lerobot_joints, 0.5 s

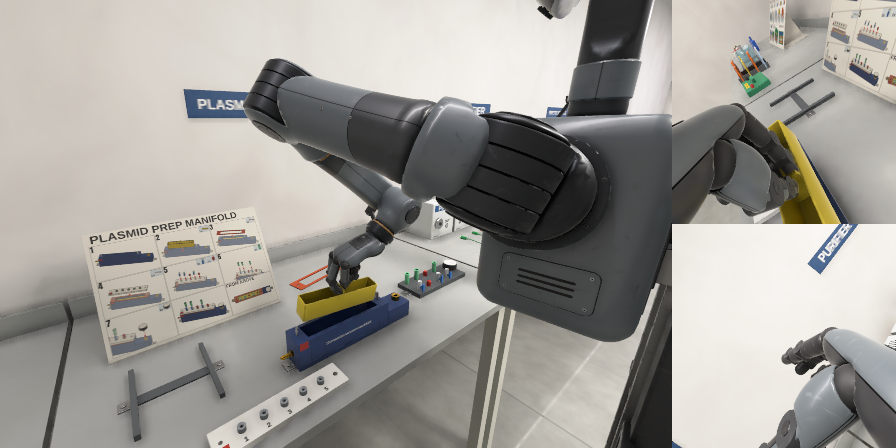R joints -38 31 70 128 -78 38 -121, 346 -491 496, 87 49 6, 48 -87 5, 96, tips 17 -13 122, 29 106 124, 6 107 125, -18 107 121. L joints 105 38 -108 112 -99 98 -6, 423 108 152, 21 9 -97, -19 -97 -13, 0, tips 17 -40 123, 24 -55 125, 6 -55 124, -13 -42 57. Torso joints 727. Base. Camera -14 536 491, 69 -66 -30, -70 -72 -2
{"right_j1.pos": -38.3, "right_j2.pos": 30.7, "right_j3.pos": 70.2, "right_j4.pos": 128.3, "right_j5.pos": -78.1, "right_j6.pos": 38.2, "right_j7.pos": -121.3, "right_grip.pos": 100, "right_thumb_x.pos": 16.8, "right_thumb_y.pos": -12.7, "right_thumb_z.pos": 121.9, "right_index_x.pos": 29.1, "right_index_y.pos": 105.9, "right_index_z.pos": 123.5, "right_middle_x.pos": 5.6, "right_middle_y.pos": 107.0, "right_middle_z.pos": 124.6, "right_ring_x.pos": -18.0, "right_ring_y.pos": 106.8, "right_ring_z.pos": 121.1, "left_j1.pos": 104.8, "left_j2.pos": 37.9, "left_j3.pos": -108.1, "left_j4.pos": 111.9, "left_j5.pos": -99.0, "left_j6.pos": 98.2, "left_j7.pos": -6.4, "left_grip.pos": 0, "left_thumb_x.pos": 16.5, "left_thumb_y.pos": -39.7, "left_thumb_z.pos": 123.2, "left_index_x.pos": 24.2, "left_index_y.pos": -54.9, "left_index_z.pos": 124.5, "left_middle_x.pos": 5.6, "left_middle_y.pos": -54.9, "left_middle_z.pos": 124.0, "left_ring_x.pos": -13.5, "left_ring_y.pos": -42.0, "left_ring_z.pos": 56.7, "t1.pos": 726.7, "forward.pos": 0.0, "left.pos": 0.0, "turn_left.pos": 0.0}

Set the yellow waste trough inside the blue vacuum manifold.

{"right_j1.pos": -38.3, "right_j2.pos": 30.7, "right_j3.pos": 70.1, "right_j4.pos": 128.3, "right_j5.pos": -78.1, "right_j6.pos": 38.1, "right_j7.pos": -121.3, "right_grip.pos": 100, "right_thumb_x.pos": 16.8, "right_thumb_y.pos": -12.7, "right_thumb_z.pos": 121.9, "right_index_x.pos": 29.1, "right_index_y.pos": 105.9, "right_index_z.pos": 123.5, "right_middle_x.pos": 5.6, "right_middle_y.pos": 107.0, "right_middle_z.pos": 124.6, "right_ring_x.pos": -18.0, "right_ring_y.pos": 106.8, "right_ring_z.pos": 121.1, "left_j1.pos": 103.5, "left_j2.pos": 37.0, "left_j3.pos": -108.4, "left_j4.pos": 110.9, "left_j5.pos": -99.1, "left_j6.pos": 97.8, "left_j7.pos": -4.7, "left_grip.pos": 0, "left_thumb_x.pos": 18.6, "left_thumb_y.pos": -56.3, "left_thumb_z.pos": 116.4, "left_index_x.pos": 23.2, "left_index_y.pos": -46.0, "left_index_z.pos": 121.0, "left_middle_x.pos": 5.6, "left_middle_y.pos": -47.7, "left_middle_z.pos": 120.4, "left_ring_x.pos": -13.3, "left_ring_y.pos": -41.3, "left_ring_z.pos": 57.5, "t1.pos": 726.8, "forward.pos": 0.2, "left.pos": 0.0, "turn_left.pos": 0.0}
